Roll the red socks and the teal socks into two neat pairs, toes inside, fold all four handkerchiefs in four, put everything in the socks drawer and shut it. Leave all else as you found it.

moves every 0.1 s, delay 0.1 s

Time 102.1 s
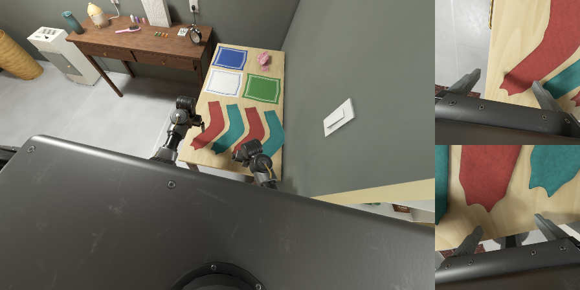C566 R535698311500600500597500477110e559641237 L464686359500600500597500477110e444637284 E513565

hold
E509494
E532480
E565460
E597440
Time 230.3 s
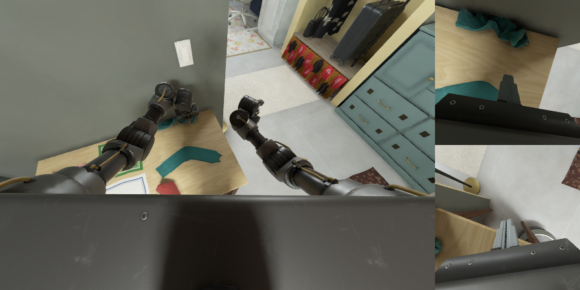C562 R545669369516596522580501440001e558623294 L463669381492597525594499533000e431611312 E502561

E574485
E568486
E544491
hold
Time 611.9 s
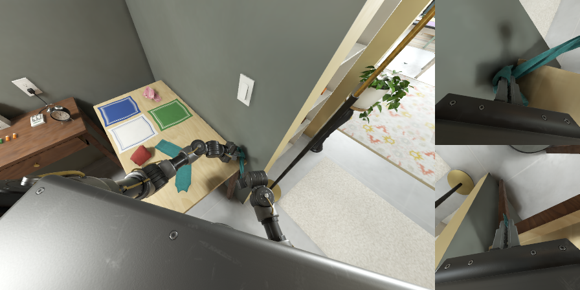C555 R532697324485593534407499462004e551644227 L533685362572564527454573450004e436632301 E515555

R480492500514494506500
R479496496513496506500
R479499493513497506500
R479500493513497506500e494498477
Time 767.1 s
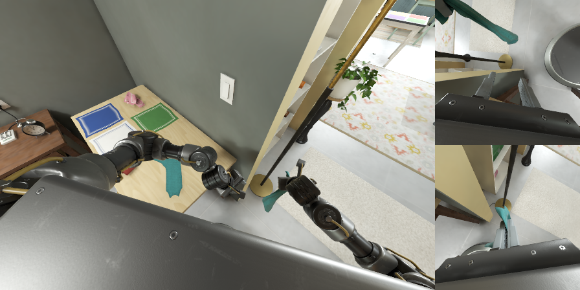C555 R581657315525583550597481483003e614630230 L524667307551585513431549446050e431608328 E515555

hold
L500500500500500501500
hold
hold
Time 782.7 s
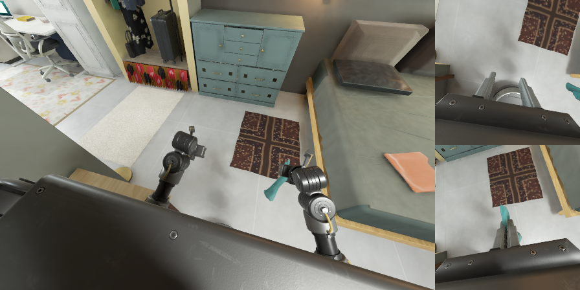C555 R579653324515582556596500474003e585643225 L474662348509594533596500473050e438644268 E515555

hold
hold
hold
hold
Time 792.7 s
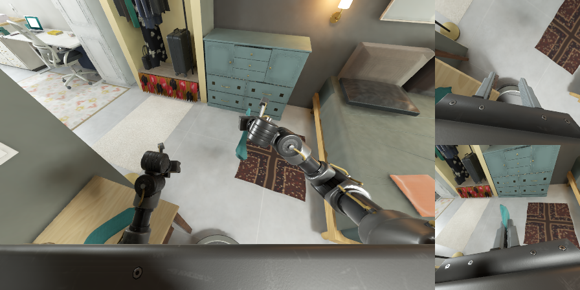C552 R534610373500550587600500500003e596617296 L444663336500594534600500499050e431645248 E500552

L499500499 B500500576
B500500578
B500500580
R500500500500499500500 B500500583
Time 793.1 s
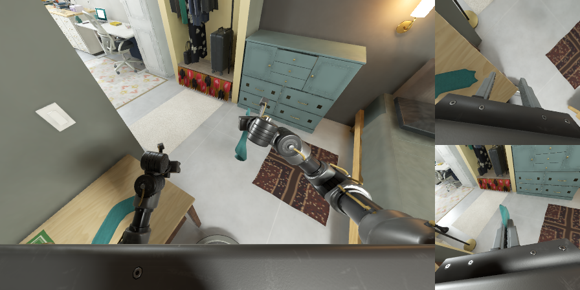C552 R534610373500550587600500500003e596617296 L444663336500594534600500499050e431645248 E500552

B500500583
R499500499 B501500583
B501500584
B500500582
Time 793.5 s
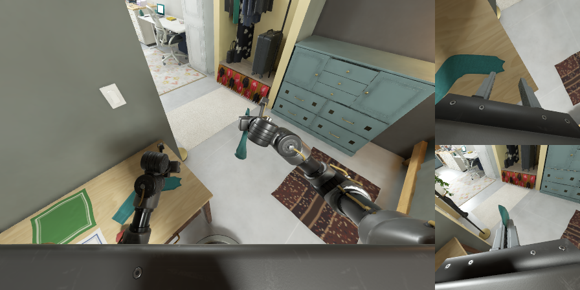C552 R534610373499550586600500501003e596617296 L444663336501594534600500499050e431645248 E500552

B500500582
B500500579
B500500576
B500500572
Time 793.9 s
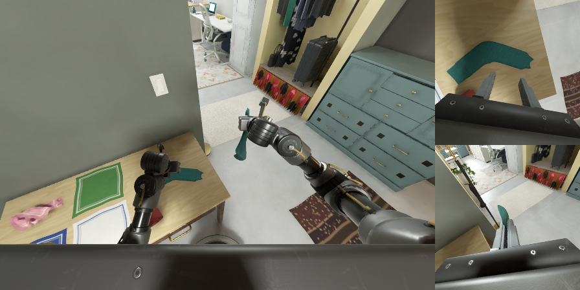C552 R534610373499550586600500501003e596617296 L444663336501594534600500499050e431645248 E500552

B500500568
B500500564
B500500559
B500500555
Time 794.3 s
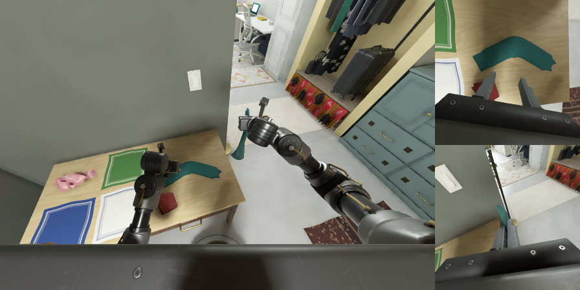C552 R534610373499550586600500501003e596617296 L444663336501594534600500499050e431645248 E500552

R501500499 L501499500 B500500549
B500500542
B500500536
B500500530
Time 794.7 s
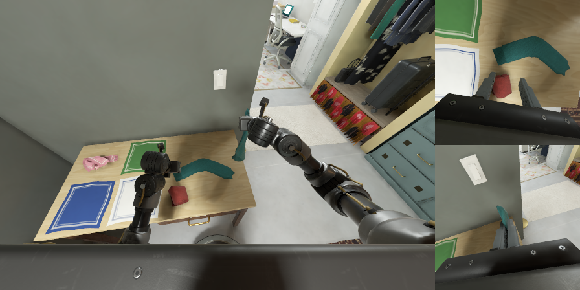C552 R534610373499550586600500501003e597617294 L445663336501594534600500499050e432645249 E500552

R501500500500500500500 B500500523
B500500516
R502499500 L501500501 B500500509
B503500503
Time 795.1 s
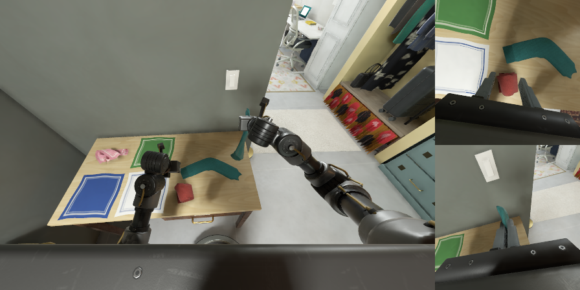C552 R534610373500550586600500500003e596617296 L445663336501594534600500499050e431645249 E500552

B513500500
R500501501 B526500500
B532500500
B526500501
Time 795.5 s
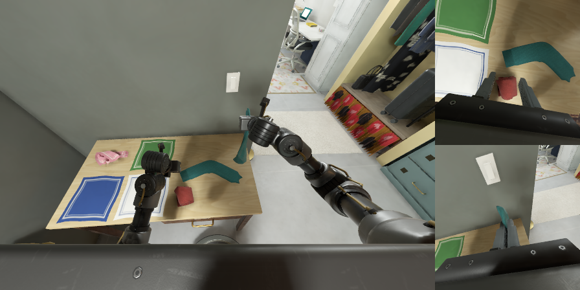C552 R534610374500550587600500500003e596618297 L445663337500594534600500499050e431645250 E500552

hold
hold
hold
hold
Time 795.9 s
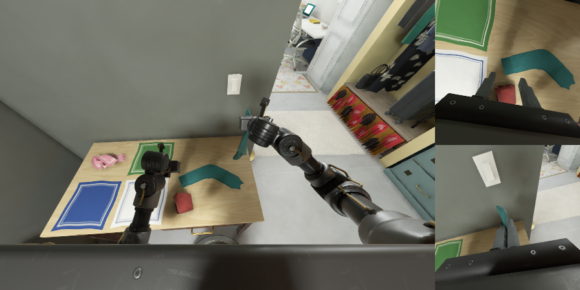C553 R534610372500551586600500500003e596617293 L445664335500594534600500499050e431645246 E500552

hold
hold
hold
hold
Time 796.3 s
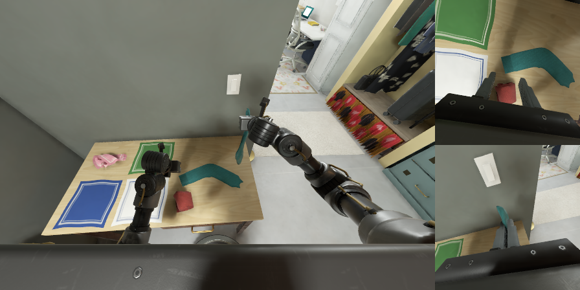C553 R534611373500551586600500500003e596617294 L445664336500594534600500499050e431645247 E500552

hold
hold
hold
hold
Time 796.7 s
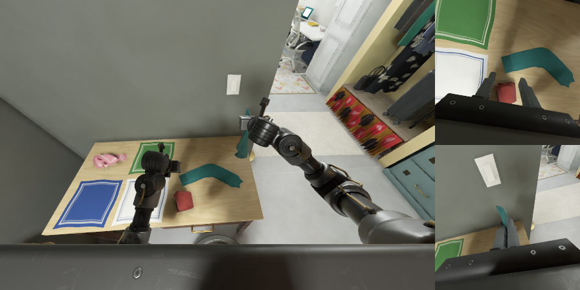C552 R534610374500550587600500500003e596618297 L445663337500594534600500499050e431645250 E500552

hold
hold
hold
hold
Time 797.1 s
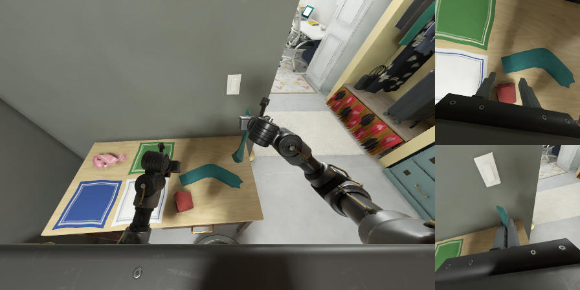C552 R534610373500550586600500500003e596618296 L445663336500594534600500499050e431645249 E500552

hold
hold
hold
hold
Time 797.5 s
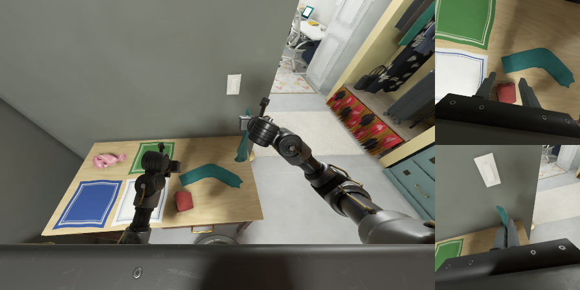C552 R534610373500550586600500500003e596618295 L445663336500594534600500499050e431645249 E500552

hold
hold
hold
hold
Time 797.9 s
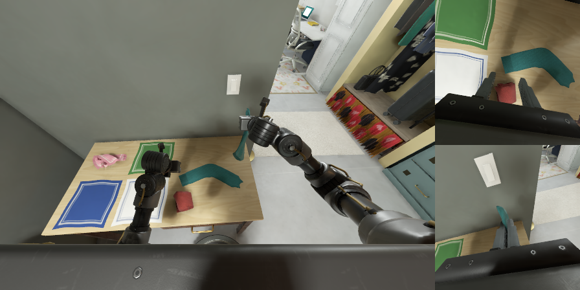C552 R534610373500550587600500500003e596618296 L445663336500594534600500499050e431645249 E500552

hold
hold
hold
hold
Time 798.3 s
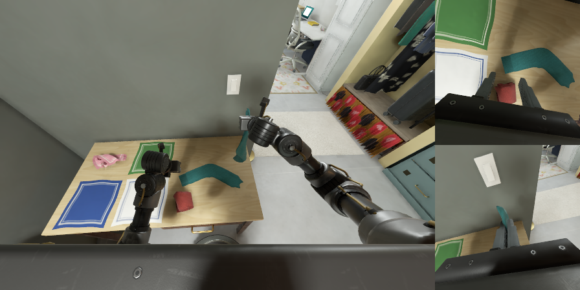C552 R534610373500550586600500500003e596618296 L445663336500594534600500499050e431645249 E500552

hold
hold
hold
hold
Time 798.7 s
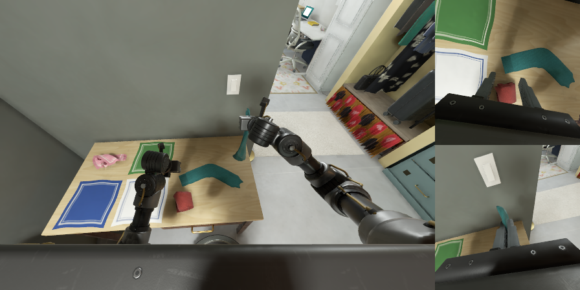C552 R534610373500550586600500500003e596618296 L445663336500594534600500499050e431645249 E500552

hold
hold
hold
hold
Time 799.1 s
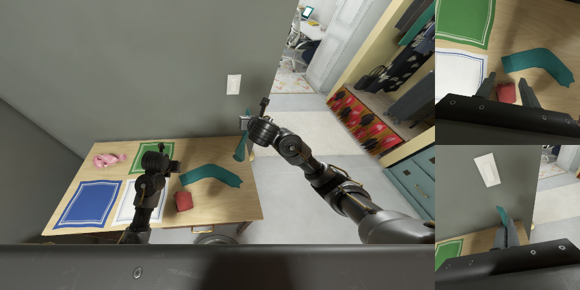C552 R534610373500550586600500500003e596618296 L445663336500594534600500499050e431645249 E500552

hold
hold
hold
hold
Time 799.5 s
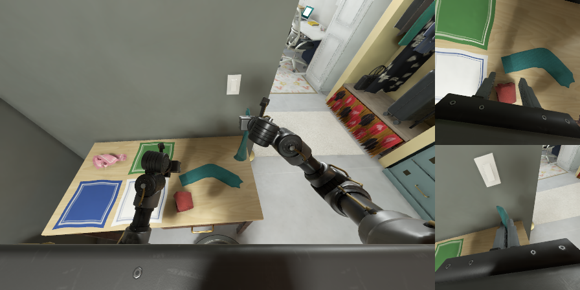C552 R534610373500550586600500500003e596618296 L445663336500594534600500499050e431645249 E500552

hold
hold
hold
hold
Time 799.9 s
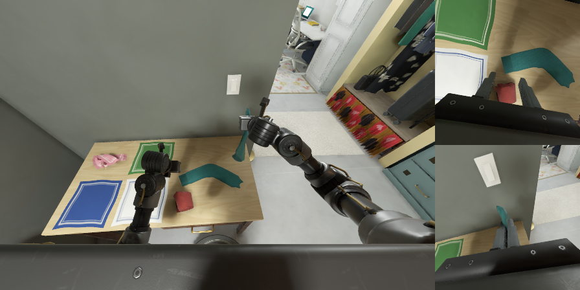C552 R534610373500550586600500500003e596618296 L445663336500594534600500499050e431645249 E500552

hold
hold
hold
hold
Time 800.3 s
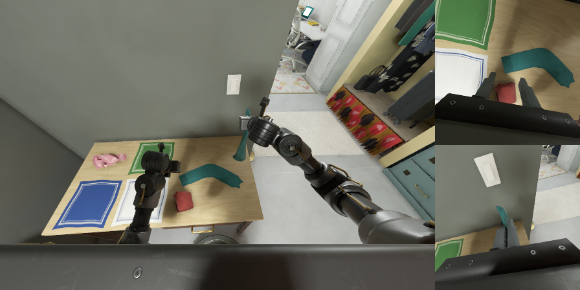C552 R534610373500550586600500500003e596618296 L445663336500594534600500499050e431645249 E500552

hold
hold
hold
Le489499503
Le480498505
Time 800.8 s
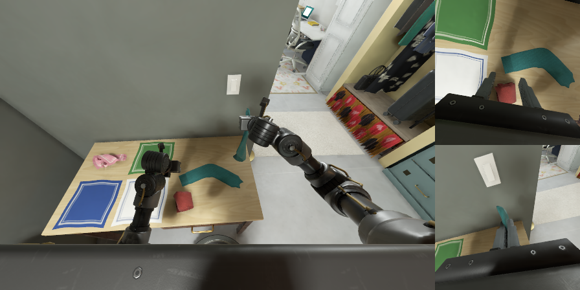C552 R534610373500550586600500500003e596618296 L445663336501594534600500499050e430645249 E500552

Le476497507
Le478496508
Le479496509
R491500498500498500500 L489501502502504499500e498500498
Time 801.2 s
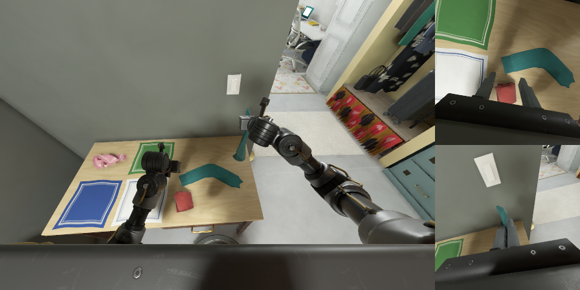C552 R534610373500550586600500500003e596618296 L445663336500594534600500499050e420644252 E500552

R476500496500496500500 L470503506504511498500e531506486
R465500493500495500500 L457505507505515497500e561506489
R461500493500495500500 L451506506506516497500e570499506
R461501493500494500500 L452507506506516497500e556491527
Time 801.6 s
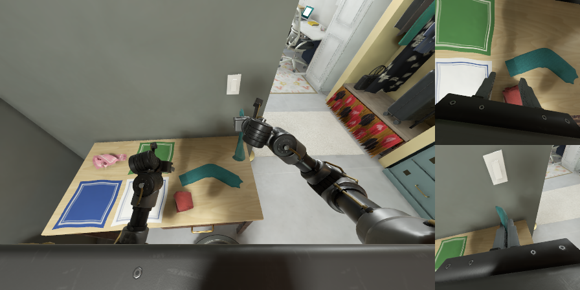C552 R524610372495550586600500506003e591615301 L432664339510592538598496483050e441645251 E500552

R461501494500494500500 L451509506506517498500e529488540
R460502493499494500500 L451509506506517498500e505487546
R459501493500494500500 L449507506507517498500e490486548
R458501491500493500500 L449506506507517497500e481484548
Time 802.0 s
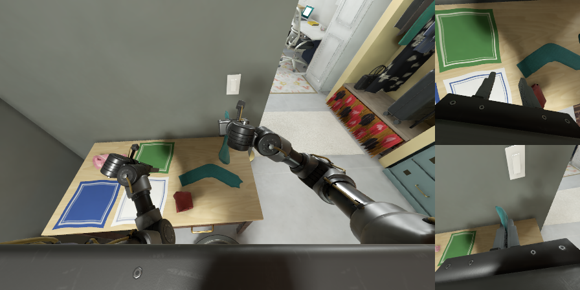C552 R507611368488550586599500513003e581612306 L411667341525587543591494459050e447639269 E500552

R460499492500494500500 L450506506506517497500e471484544
R461500492499494500500 L461505505505514498500
R461500493500494500500 L480502502503508499500
R461501492500494501500
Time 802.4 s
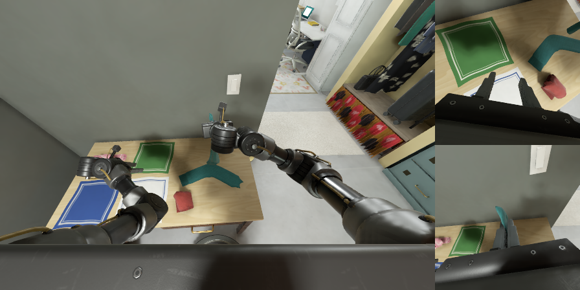C552 R491610365482551584598500522003e571610310 L394670344538582543579495439050e438634283 E500552

R462500491500494501500
R462500491500493500500
R461500492500493500500
R462501493500494500500
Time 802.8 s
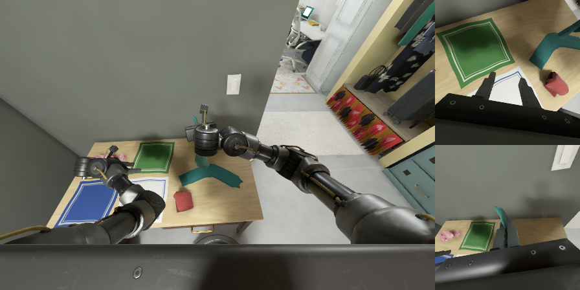C552 R474611363474550583595500530003e560606313 L393669344538582543579495439050e437634283 E500552

R466502493500495500500
R470501494500495500500
R473502494500495500500
R473501494500494500500
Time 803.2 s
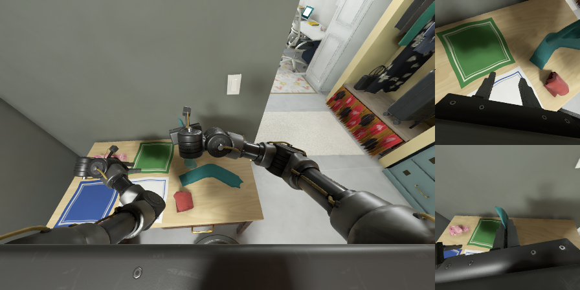C552 R460611360469550581593500537003e551603314 L394670344538582543579495439050e438634283 E500552

R472501495500494500500
R475502495500495500500
R481501496
R486500497500498501500
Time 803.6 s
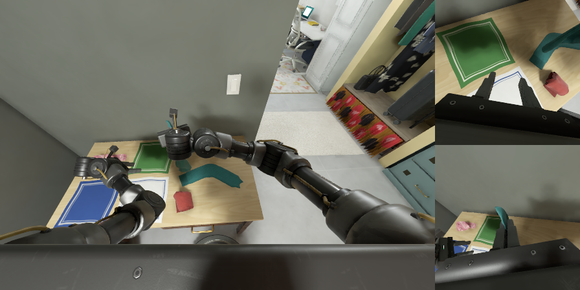C552 R449612358463550578590499543003e545601314 L394670344538582543579495439050e438634283 E500552

R488499497
R492499498500499500500
R495500499
hold
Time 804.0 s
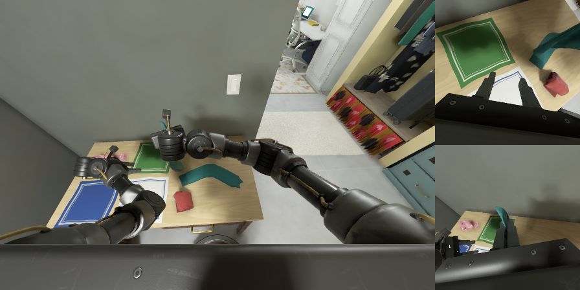C552 R445612357462550578590500544003e542600314 L394669344538582543579495439050e437634283 E500552

R500500500
R501499500
hold
hold
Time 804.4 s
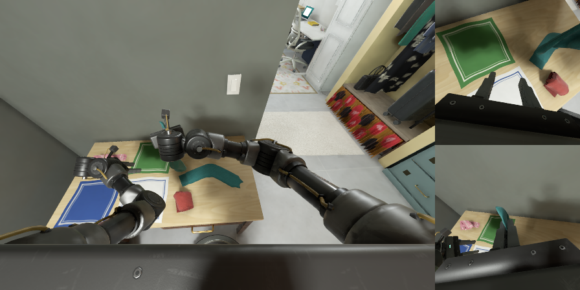C552 R445612357462550578590500544003e541600314 L394670344538582543579495439050e437634283 E500552

hold
hold
hold
hold
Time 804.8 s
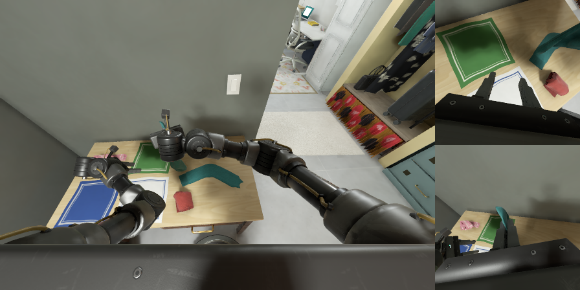C552 R445612357462550578590500544003e541600314 L394670344538582543579495439050e438634283 E500552

hold
hold
hold
hold
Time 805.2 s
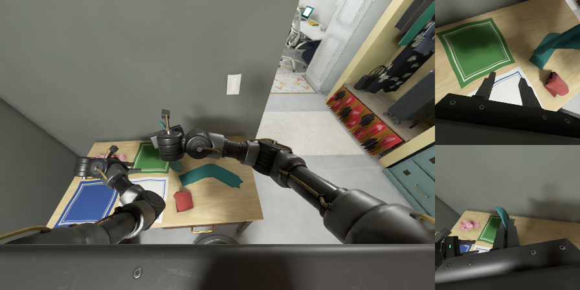C552 R445612357462550578590500544003e541600314 L394669344538582543579495439050e437634283 E500552

hold
hold
hold
hold
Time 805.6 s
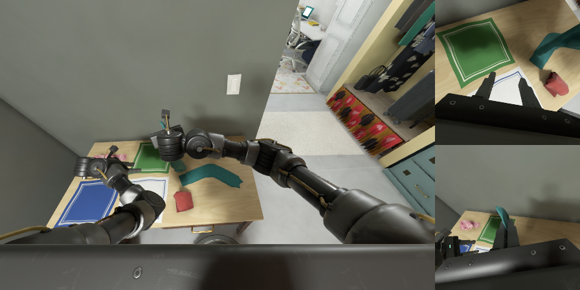C552 R445612357462550578590500544003e541600314 L394669344538582543579495439050e437634283 E500552

hold
hold
hold
hold
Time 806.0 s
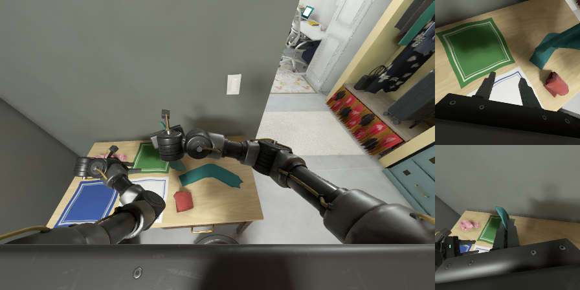C552 R445612357462550578590500544003e541600314 L394670344538582543579495439050e438634283 E500552

hold
hold
hold
hold
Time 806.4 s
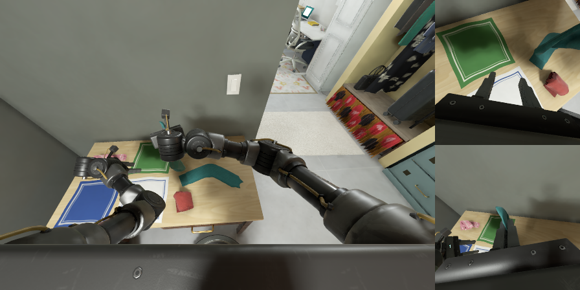C552 R445612357462550578590500544003e541600314 L394669344538582543579495439050e437634283 E500552

hold
hold
B507500506
B518500517
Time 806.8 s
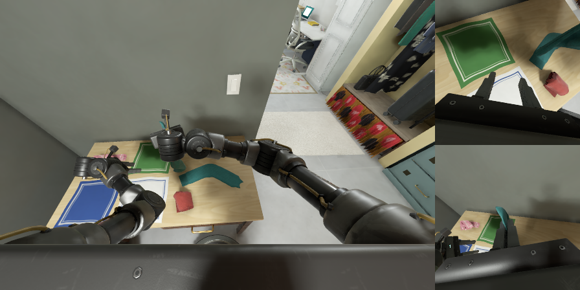C552 R445612357462550578590500544003e541600315 L394669344538582543579495439050e437634284 E500552

B525501524
L498503504 B521500520
L499502503
hold
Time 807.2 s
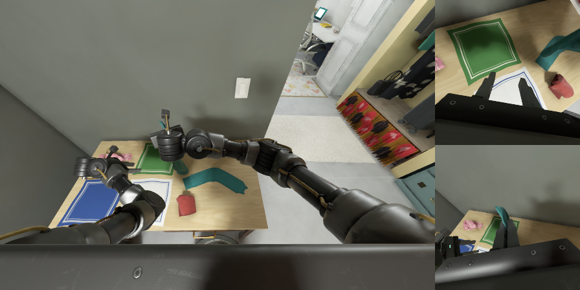C553 R445613356462551577590500544003e542599312 L394670342538582543579495439050e438633280 E500552

hold
L502495493
hold
hold
